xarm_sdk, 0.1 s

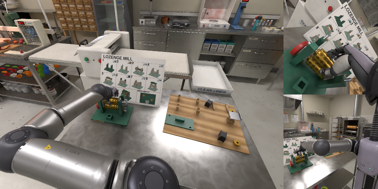R 348 -576 112, 1 -17 -98, 5 -98 17, 52, tips 13 7 105, 18 72 106, 4 72 105, -11 72 102. Base. Head -78 40. Camera 69 -85 603, 16 -75 -64, -98 -21 0
arm.set_servo_cartesian([347.8, -576.2, 111.7, 170.0, -0.2, 3.0])
arm.set_gripper_position(547)
arm.move_thumb(12.9, 7.3, 104.9)
arm.move_index(17.6, 71.6, 105.7)
arm.move_middle(3.6, 71.9, 105.3)
arm.move_ring(-10.5, 72.1, 101.9)
base.move(0.0, 0.0, 0.0)
head.move(-77.9, 40.0)

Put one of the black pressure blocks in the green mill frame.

arm.set_servo_cartesian([346.9, -570.8, 152.9, 170.1, -0.1, 3.0])
arm.move_index(17.6, 71.5, 105.7)
arm.move_middle(3.6, 71.9, 105.4)
arm.move_ring(-11.0, 72.6, 102.5)
base.move(-0.2, 0.0, 0.0)
